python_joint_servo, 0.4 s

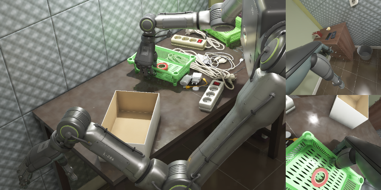R joints 8 42 75 56 -83 -76, 472 -591 59, -15 -36 -92, 36 85 -39, 0, tips 19 49 147, 26 65 149, 5 63 148, -15 60 145, -33 62 130. L joints 33 13 97 10 -91 10, 729 265 285, 0 0 -100, -100 0 0, 114, tips 18 13 147, 25 -124 148, 5 -124 149, -15 -125 145, -33 -123 122. Torso joints 892. Camera 327 1128 1251, 10 -79 -61, -100 -6 -8
right.servo_j([0.138, 0.733, 1.309, 0.969, -1.441, -1.328])
right.gripper.move(0.000)
right.move_thumb(0.019, 0.049, 0.147)
right.move_index(0.026, 0.065, 0.149)
right.move_middle(0.005, 0.063, 0.148)
right.move_ring(-0.015, 0.060, 0.145)
right.move_little(-0.033, 0.062, 0.130)
left.servo_j([0.571, 0.229, 1.693, 0.167, -1.596, 0.181])
left.gripper.move(0.114)
left.move_thumb(0.018, 0.013, 0.147)
left.move_index(0.025, -0.124, 0.148)
left.move_middle(0.005, -0.124, 0.149)
left.move_ring(-0.015, -0.125, 0.145)
left.move_little(-0.033, -0.123, 0.122)
torso.move(0.892)

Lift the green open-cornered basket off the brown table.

right.servo_j([0.124, 0.827, 1.470, 1.050, -1.530, -1.207])
right.move_thumb(0.021, 0.076, 0.135)
right.move_index(0.024, 0.049, 0.142)
right.move_middle(0.006, 0.056, 0.145)
right.move_ring(-0.015, 0.057, 0.143)
